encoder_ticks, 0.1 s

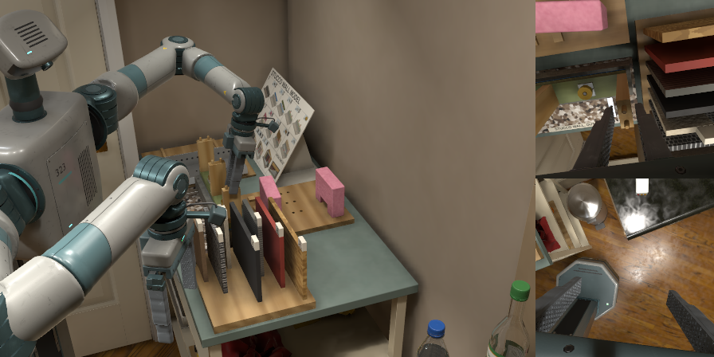R joints 109 59 -88 130 -71 97 -108, 439 -282 380, 0 0 -100, 0 -100 0, 128. L joints 83 84 -92 129 -83 88 -107, 353 420 200, -21 -12 -97, 49 -87 0, 32. Torso joints 837. Base. Camera 785 -1100 1146, -18 84 -51, 98 19 -4
3290,2719,1044,3524,1244,3157,822,128,2997,3007,1002,3516,1107,3046,833,32,837,0,0,2048

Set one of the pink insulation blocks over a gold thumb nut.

3290,2719,1044,3524,1244,3157,822,128,3029,3007,1036,3500,1148,3098,849,32,837,0,0,2048
